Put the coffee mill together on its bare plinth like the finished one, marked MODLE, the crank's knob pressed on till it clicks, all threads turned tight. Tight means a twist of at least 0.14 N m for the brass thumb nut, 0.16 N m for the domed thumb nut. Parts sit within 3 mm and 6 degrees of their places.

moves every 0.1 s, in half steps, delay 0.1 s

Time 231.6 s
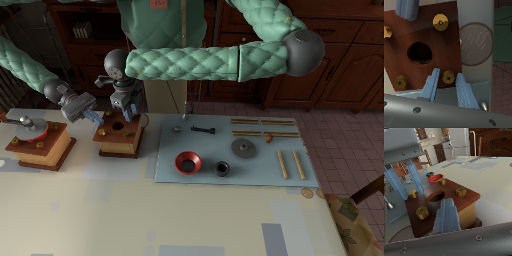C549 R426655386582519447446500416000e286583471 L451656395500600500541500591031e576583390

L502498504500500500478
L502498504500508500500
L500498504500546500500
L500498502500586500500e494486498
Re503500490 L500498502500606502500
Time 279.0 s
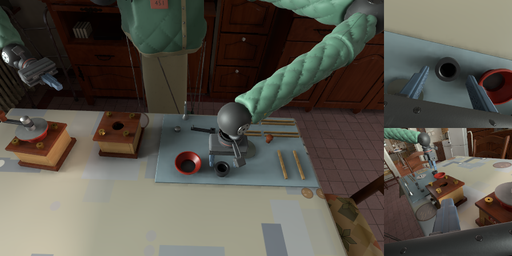C549 R388636411582522447446500416000e293533512 L532666353500600500400500502069e630569421

L502534504
L500528502
L500514502
hold
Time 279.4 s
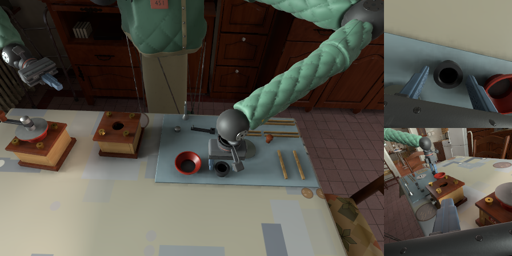C549 R389636411582522447446500416000e293533512 L532673354500600500400500502069e629574420

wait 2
L502498502
hold
L502498502500500500471
hold
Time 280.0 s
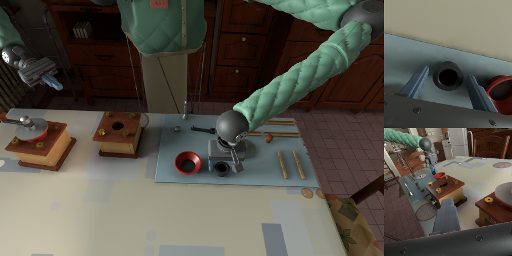C549 R388636411582522447446500416000e293533512 L532674354500600500400500502069e629574420

hold
hold
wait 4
L500478504e498490496
L496460504e498476498
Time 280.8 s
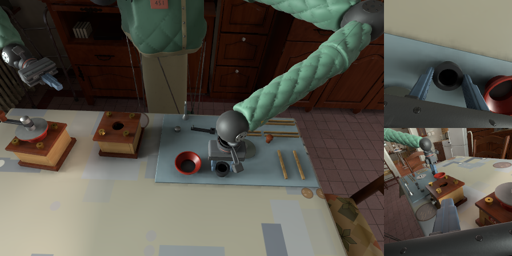C549 R388636411582522447446500416000e293533512 L532674354501600500400501502051e629574420

L486448507
L473448513
L459452516
L447456519
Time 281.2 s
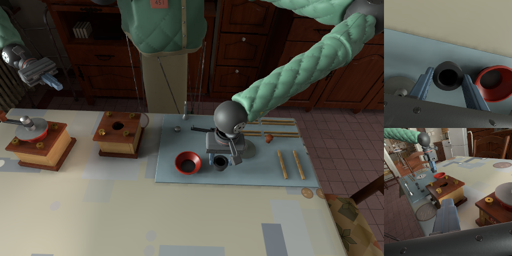C549 R388636411582522447446500416000e292533511 L529665355501600500400501502051e629569420

L430464526500502502500e462484468
L416466532e452486461
L406468535e440488455
L404470537500502500500
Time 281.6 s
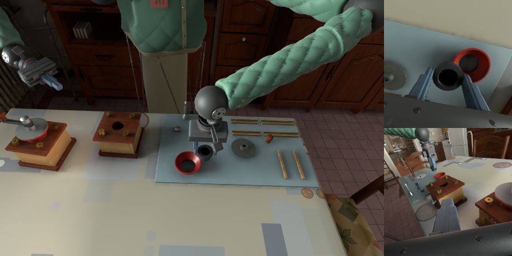C549 R388636411582522447446500416000e292533511 L514657360500600500400500503051e622565414

L404470537
L406470537
L404470535e426488456
L406470535500502500500e418488456
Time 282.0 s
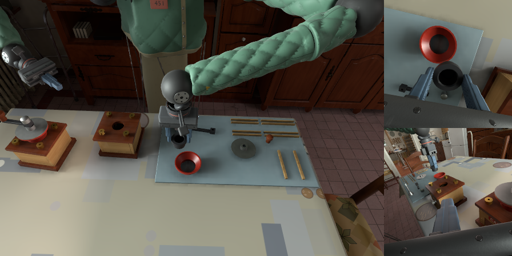C549 R388636411582522447446500416000e293533512 L492651367500600500400500504051e608562405

L404470537e416492457
L406470535e416492461
L404470537500502502500e412494463
L406470535e414492467
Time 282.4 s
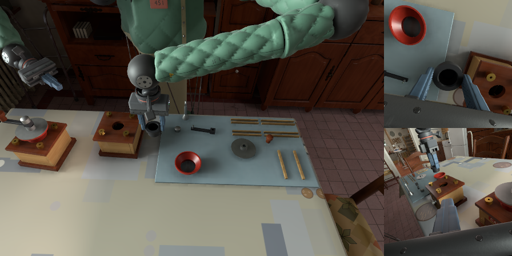C549 R388636411582522447446500416000e293533512 L471645375501600500400501505051e591559396

L412474533e415494471
L418480532e419496476
R502496502 L432488526500502500500e429502480
L447500523
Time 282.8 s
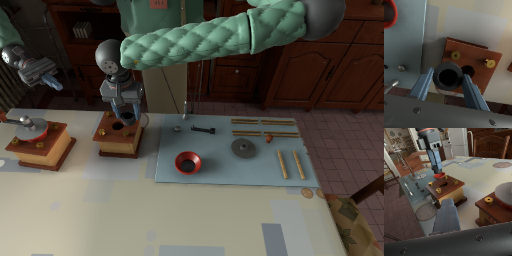C549 R388636411582522447446500416000e293533512 L451641382500600500400500506051e574557390

L461516518
L473528511
L484530507
L494524506
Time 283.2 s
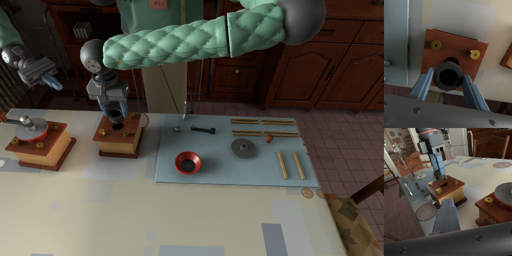C549 R388636411582522447446500416000e293533512 L441644385500600500400500506051e564560388

L500512504
hold
hold
hold
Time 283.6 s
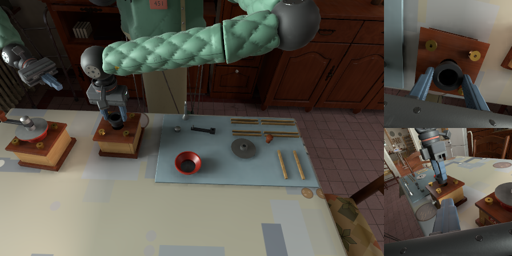C549 R388636411582522447446500416000e293533512 L440648386500600500400500506051e563562387

hold
L500498502
L500504502
L502506502
L502506502
L502506502
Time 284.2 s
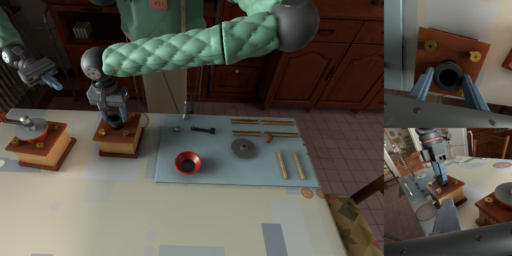C549 R388636411582522447446500416000e293533512 L440649385500600500400500506051e562563387

L500506504
L500506502
L502506502
L502506502
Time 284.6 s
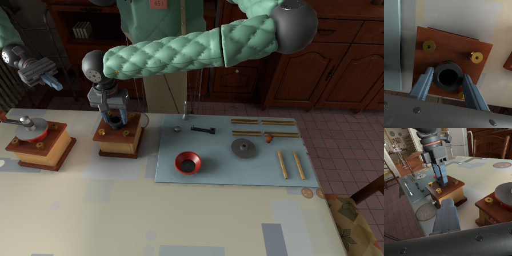C549 R388636411582522447446500416000e293533512 L440652386500600500400500506051e562564387

L502508502
L502508502
L502508502
L502508502e490504497
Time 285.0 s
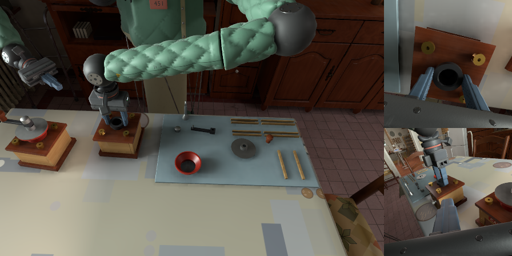C549 R388636411582522447446500416000e293533512 L440654386500600500400500506051e562566387

L502506502
L502506502
hold
L502496502
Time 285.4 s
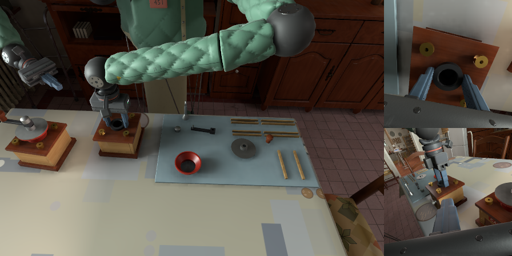C549 R388636411582522447446500416000e292533511 L440657386500600500400500506051e562566387

hold
hold
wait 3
L500498502500500500540
L500498502500500500540
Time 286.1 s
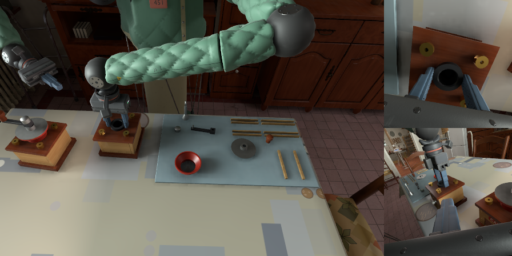C549 R388636411582522447446500416000e292533511 L440657385500600500400500506051e562566387

L502498502500500500540
L502496502498500500527
hold
hold
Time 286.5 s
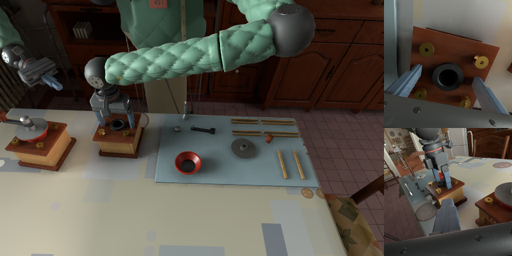C549 R388636411582522447446500416000e292533511 L440656385500600500400500506104e561566387

hold
L504484500
L510468499
L524462493
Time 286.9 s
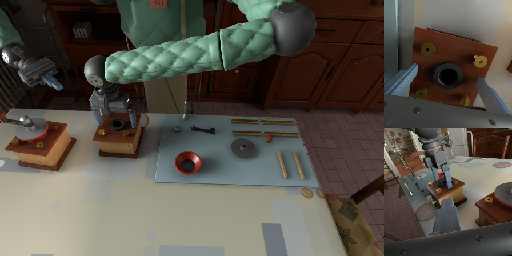C549 R388636410582522447446500416000e292533511 L440654385500600499400500506106e562566387

L543466486
L559476477
L576486468500498502500
L586494465e573496522
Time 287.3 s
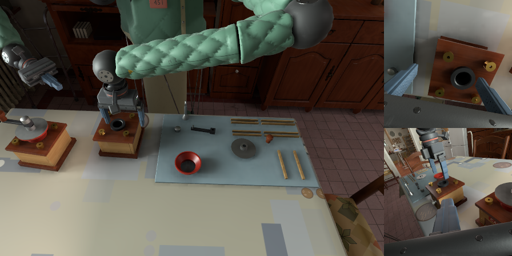C549 R388636411582522447446500416000e292533511 L451649381500600499400500506106e571562389

L594498461500498500500e575492526
L600498459
L598500461500498498500
L596500459500496500500
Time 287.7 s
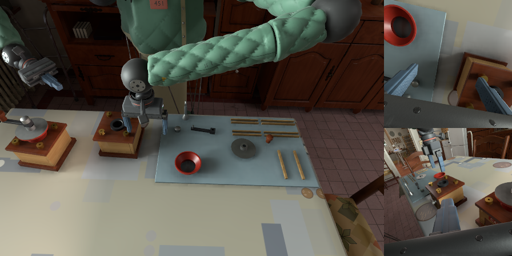C549 R388636411582522447445500416000e293533512 L471649372499600500400500505106e589561395

L594504461e564504532
L584508466
L572514470
L561526475500498498500
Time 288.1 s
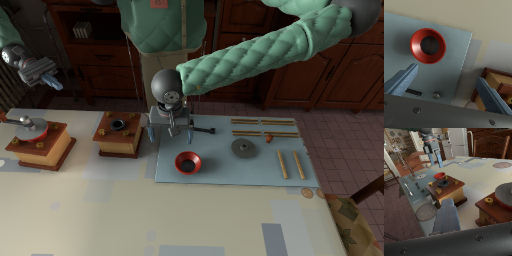C549 R389636411582522447446500416000e292533511 L491650363499600500400499503106e605561403

L549534481
L539542486
L527546489e502526500
L516542495e500520498
